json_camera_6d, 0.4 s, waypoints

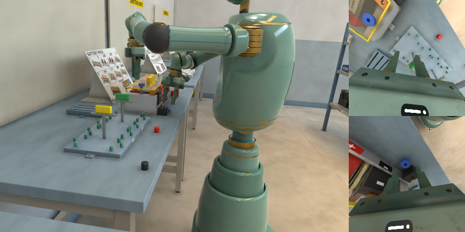R -29 -73 1342, -23 97 6, 78 22 -58, 46. L -164 -172 1151, -6 95 31, 36 31 -88, 40. Base. Camera 397, 5 -95 -30
{"right": {"position": [-0.029, -0.073, 1.342], "rotation": [0.580, 0.091, 0.809, 0.781, 0.221, -0.584], "gripper": 0.046}, "left": {"position": [-0.164, -0.172, 1.151], "rotation": [0.933, -0.056, 0.356, 0.355, 0.313, -0.881], "gripper": 0.040}, "base": [0.000, 0.000, 0.000]}

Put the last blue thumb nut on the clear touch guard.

{"right": {"position": [-0.032, -0.037, 1.354], "rotation": [0.583, 0.093, 0.807, 0.778, 0.221, -0.588], "gripper": 0.046}, "left": {"position": [-0.164, -0.172, 1.151], "rotation": [0.933, -0.056, 0.357, 0.356, 0.313, -0.881], "gripper": 0.040}, "base": [0.000, 0.000, 0.000]}
